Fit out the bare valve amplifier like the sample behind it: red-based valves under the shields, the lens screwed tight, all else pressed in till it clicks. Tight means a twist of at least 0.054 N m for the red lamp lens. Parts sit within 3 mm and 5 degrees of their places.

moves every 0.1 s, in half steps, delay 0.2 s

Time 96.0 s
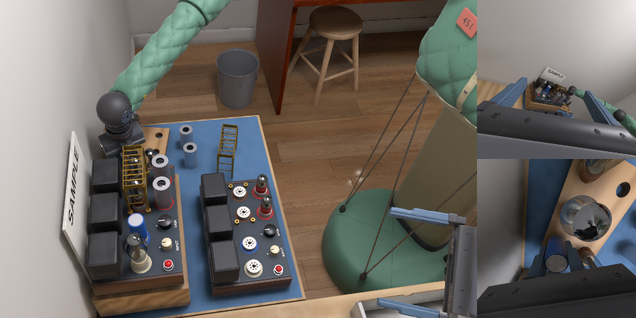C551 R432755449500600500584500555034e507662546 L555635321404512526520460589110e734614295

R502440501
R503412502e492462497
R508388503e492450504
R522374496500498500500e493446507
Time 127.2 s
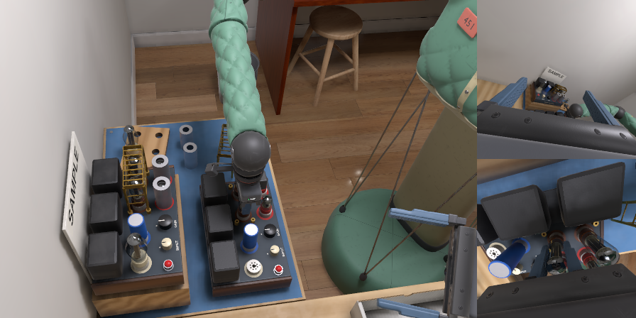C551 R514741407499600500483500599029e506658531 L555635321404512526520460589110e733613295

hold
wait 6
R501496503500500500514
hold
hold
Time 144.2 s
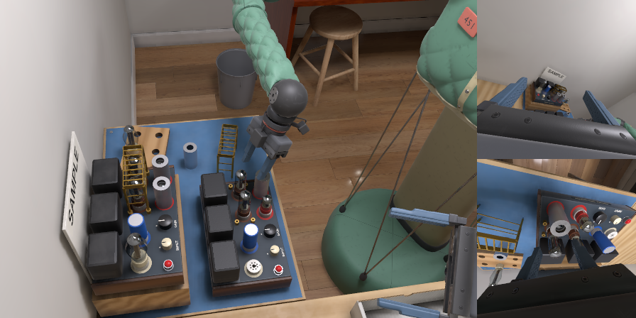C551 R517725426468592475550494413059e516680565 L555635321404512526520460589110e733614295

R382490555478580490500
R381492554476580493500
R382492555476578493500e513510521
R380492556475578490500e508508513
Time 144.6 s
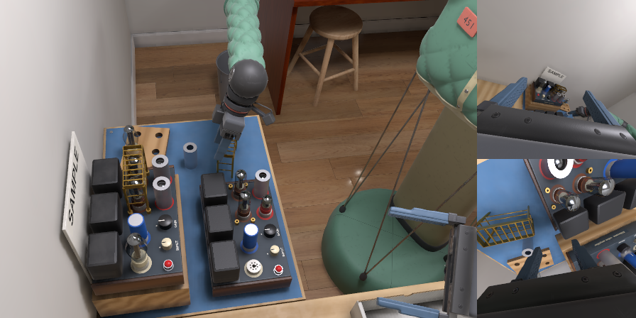C551 R493720437469593479496477403059e519680574 L555635321404512526520460589110e733614295

R381492557477578487500e504510501
R383494558483580476500e497510483
R388494557489580466500
R393500558498580457500
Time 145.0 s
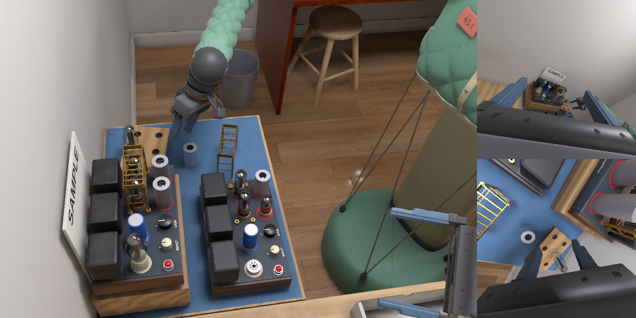C551 R468719448465592483443465426059e522681579 L555635321404512526520460589110e733614295

R405504554504574455500
R417514547506568463500
R429528541506558473500
R451538529506540485500
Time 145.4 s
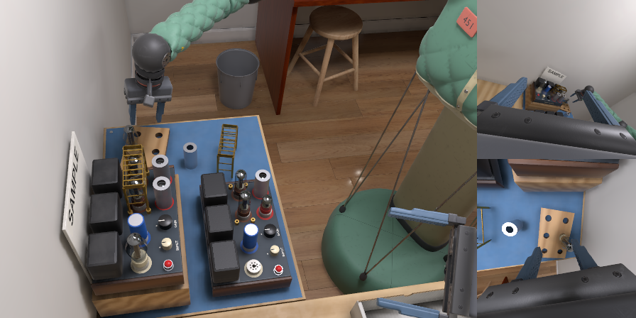C551 R445720460487599494405486472059e519682570 L555635321404512526520460589110e733614295

R472538517503522495500
R490528508
R498512506502502501500
R501502503
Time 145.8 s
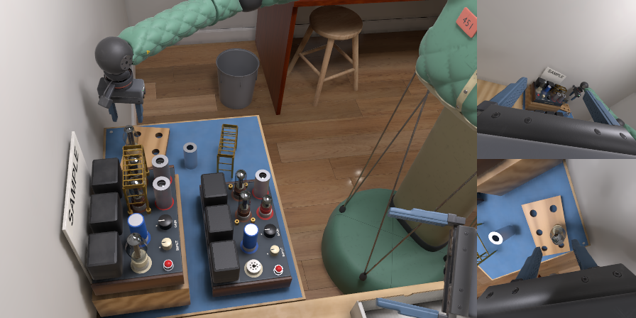C551 R433728466500600500400500503059e517683562 L555635321404512526520460589110e734614295

R502500501
hold
hold
R502514501
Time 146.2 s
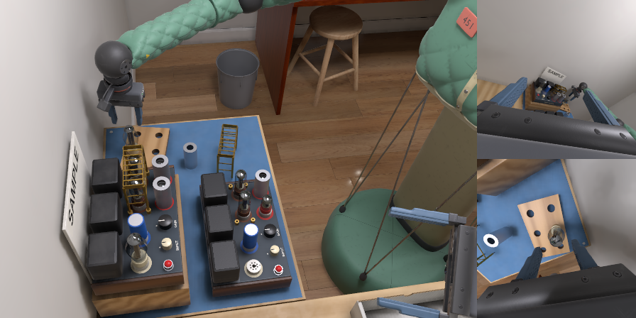C551 R433729466500600500400500504059e517683561 L555635321404512526520460589110e734614295

R500536500
R500562500497500501500
R502578501
R502572501
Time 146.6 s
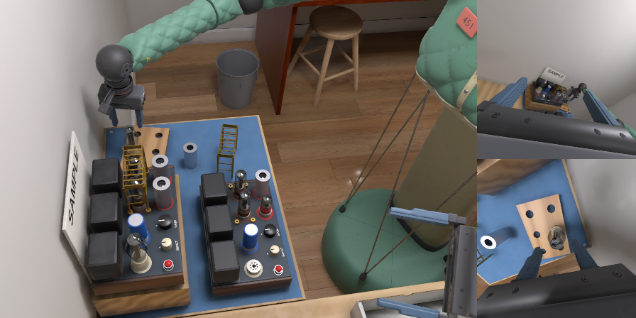C551 R433733466500600500400500504059e517685561 L555635321404512526520460589110e734614295

R502550501
R501532503
R501514503500500500500
hold
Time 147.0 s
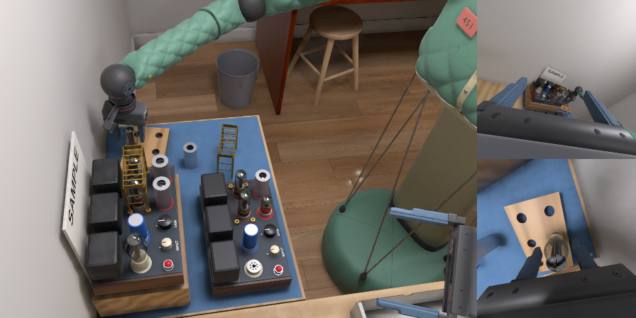C551 R433748465500600499400500504059e519690559 L555635321404512526520460589110e734614295

hold
R501498503500500500474
hold
hold
hold
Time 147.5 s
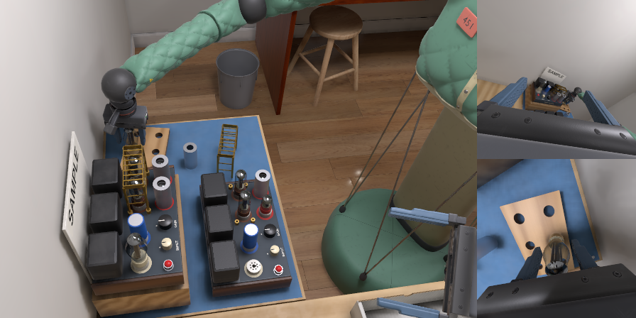C551 R433750465500600500400500504059e520691559 L555635321404512526520460589110e734614295

hold
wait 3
R503486502
R503472502
R501452503
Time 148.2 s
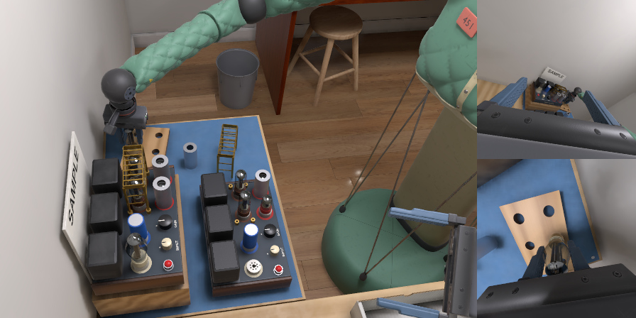C551 R433750465500600500400500504043e520691559 L555635321404512526520460589110e734614295

R502434501500496500500
R511408495500486500500
R523386487500470500500
R543388469500444500500
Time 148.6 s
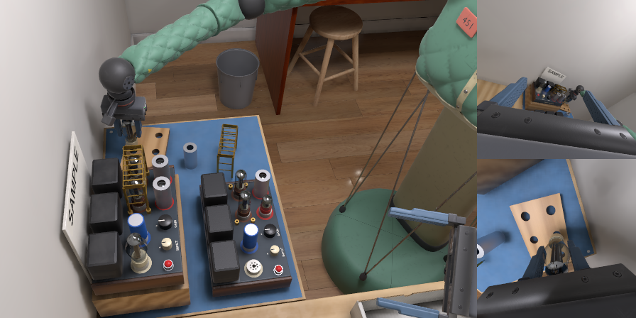C551 R433739465500600500400500502043e518688560 L555635321404512526520460589110e734614295

R563406454500420500500
R573438446500406500500
R573462446500402500500 L506494502
R574478444499400497500
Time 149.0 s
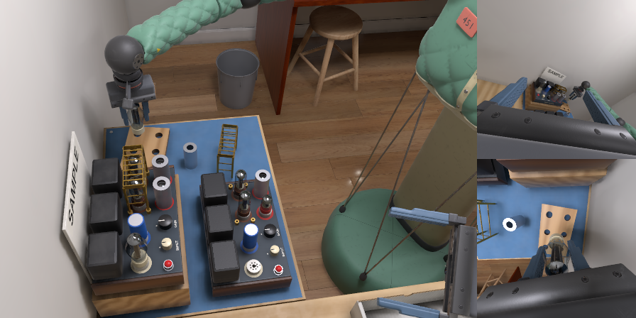C551 R443718457499600500410499457043e515679562 L555635321404512526520460589110e734614295

R577484444499398497500
R577486444500398500500
R576488445500400500500
R577486444500398500500
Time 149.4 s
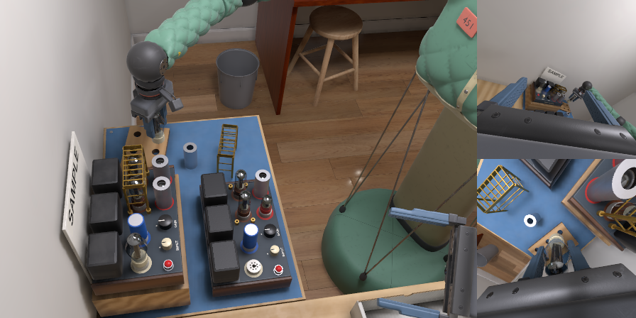C551 R459714445500600500461500408043e513676559 L555635321404512526520460589110e734614295

R574484444498400499500
R573486443498400499500
R573486443500400500500
R568486443500400500500
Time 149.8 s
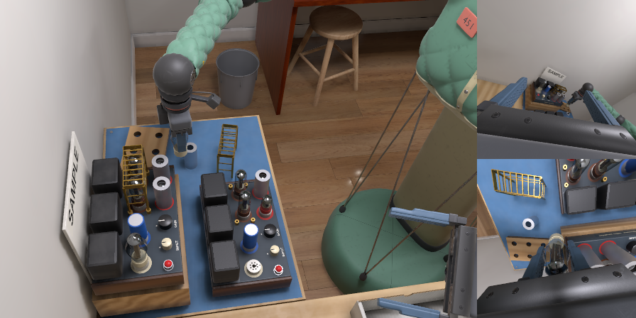C551 R475712433500600500534500406043e512674554 L555635321404512526520460589110e734614295

R564486442500398500500
R557484442498400499500
R555484441498400499500
R551486440500398500500
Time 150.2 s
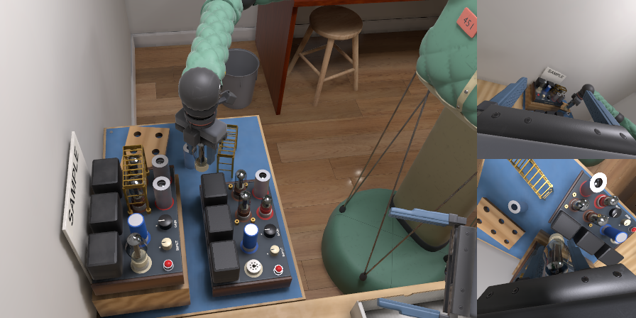C551 R489709420500600500588500453043e509671545 L555635321404512526520460589110e733614295

R545486441500400500500
R541486441500402500500
R539484439499400502500
R539486439498400499500
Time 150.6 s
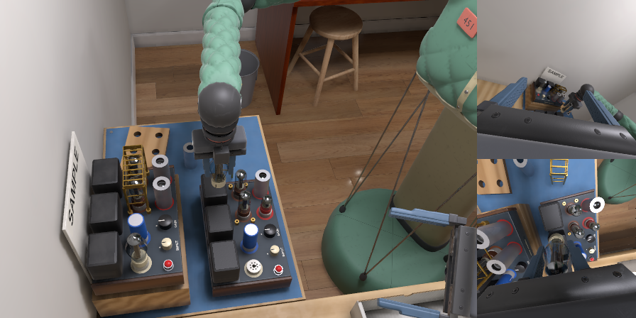C551 R499707406500600500597500525043e507666534 L555635321404512526520460589110e733614295

R540484438498398499500
R538484437500398500500
R536484440499400502500
R539490439500398500500
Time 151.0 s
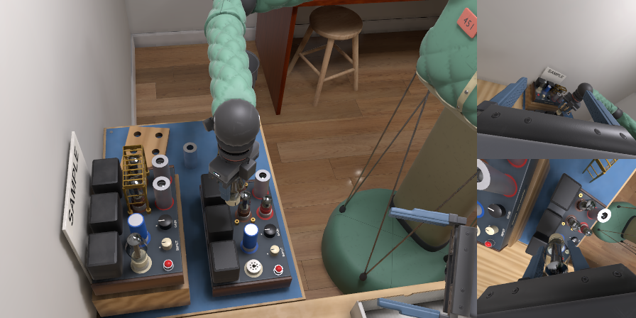C551 R507705393500600500555500583043e507662521 L555635321404512526520460589110e733614295

R537498438500398500500
R538516437500400500500
R535538442499406502500
R529568454497422501500
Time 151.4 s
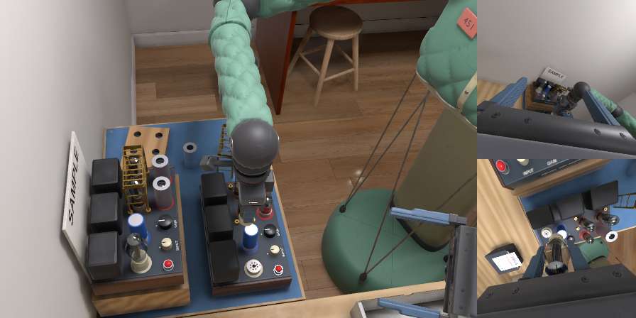C551 R514704379500600500484500599043e507657507 L555635321404512526520460589110e733613295

R520586470498444499500
R513584485500468500500
R505564496e517542478
R502538501499496502500e513532485
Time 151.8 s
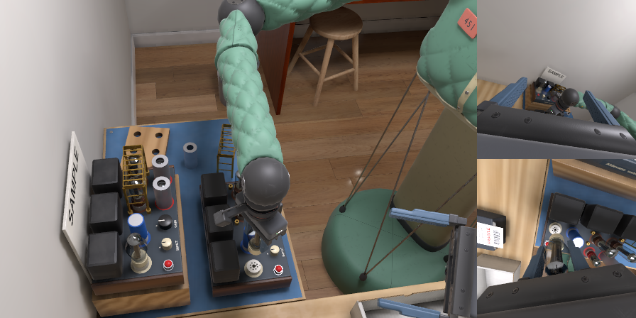C551 R520720369500600500438500578043e510660497 L555635321404512526520460589110e733613295

R503516502
R502502501
hold
hold
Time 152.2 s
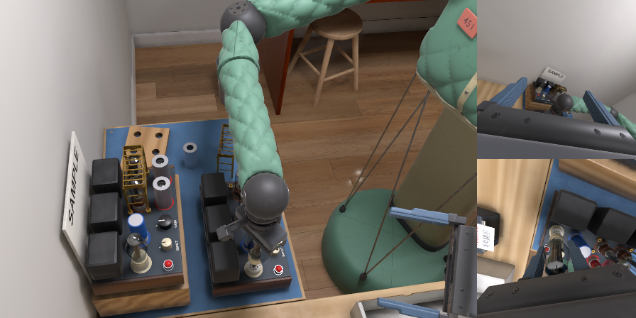C551 R520727369500600500435500576043e512666496 L555635321404512526520460589110e733613295

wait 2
R501508506
R501522506
R501528503
R501524503
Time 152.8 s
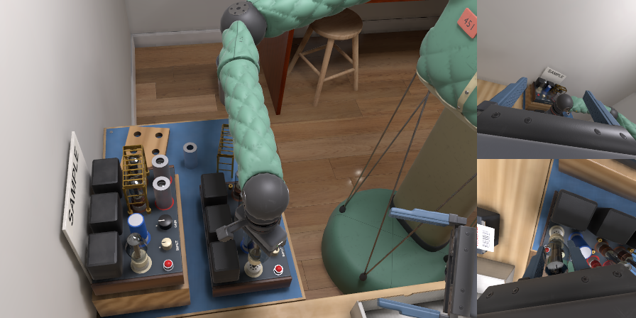C551 R520728369500600500435500576043e512666496 L555635321404512526520460589110e733613295

R501518503
R501510503498502499500
R502504501
R501502503500500500500
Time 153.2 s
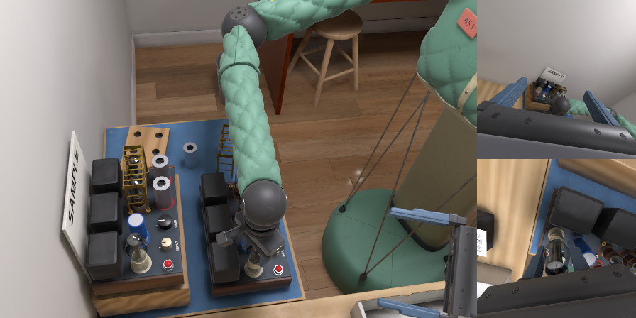C551 R520734369500600500435500576043e513669496 L555635321404512526520460589110e733613295

R501502503
R501500503
hold
hold
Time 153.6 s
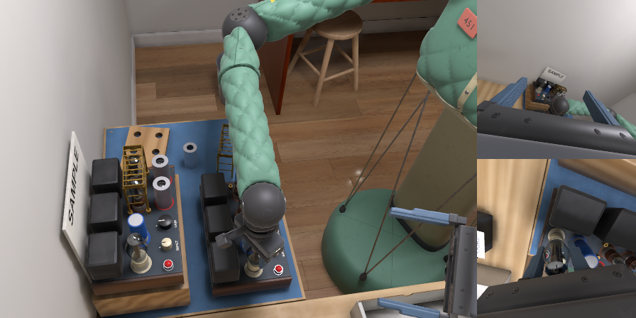C551 R520736369500600500436500577043e513670496 L555635321404512526520460589110e733613295

R502504504
R502510504
R501514503
R501514503
